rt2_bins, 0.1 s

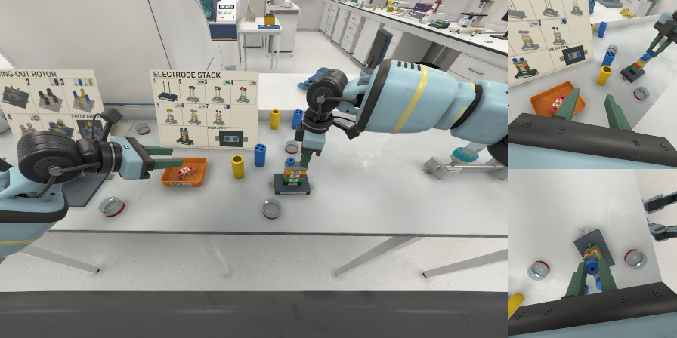R 533 -154 132, 0 0 -100, -97 25 0, 22. L 496 218 180, 57 -59 -57, -72 -70 0, 48. Base. Head 0 49. Camera 173 0 500, 66 0 -75, 0 -100 0

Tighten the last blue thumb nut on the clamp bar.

0 128 128 128 128 128 128 255 128 128 128 128 128 128 144 128 128 128 128 128
